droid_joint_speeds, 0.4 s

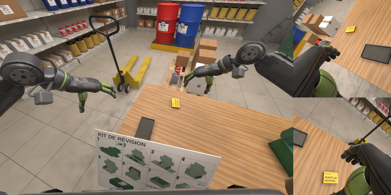R joints 81 66 -68 103 103 -69 -22, 474 -251 1067, 0 1 -100, 54 84 1, 84, tips 15 -3 124, 21 96 125, 4 96 125, -13 97 122, -28 98 106. L joints 56 64 -34 129 93 -79 2, 373 190 1082, 1 -2 -100, -55 83 -3, 96, tips 15 20 118, 21 -113 120, 4 -114 121, -13 -114 117, -28 -111 97. Torso joints 447. Base. Head -1 48. Camera 102 -2 1414, 67 -1 -74, -2 -100 0

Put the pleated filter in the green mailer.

[-0.12, -0.65, -0.13, -1.04, 0.19, -0.15, -1.11, 0.12, 0.000, 0.000, 0.000, 0.000, 0.000, 0.000, 0.000, 0.000, 0.000, 0.000, 0.000, 0.000, 0.000, 0.000, 0.000, 0.13, -0.56, -0.28, -0.19, -0.02, -0.15, -0.41, 0.00, 0.000, -0.005, 0.001, 0.000, 0.003, 0.000, 0.000, 0.001, -0.001, 0.000, 0.000, 0.000, 0.000, 0.000, 0.000, 0.001, 0.000, 0.000, 0.000, 0.00, 0.00]
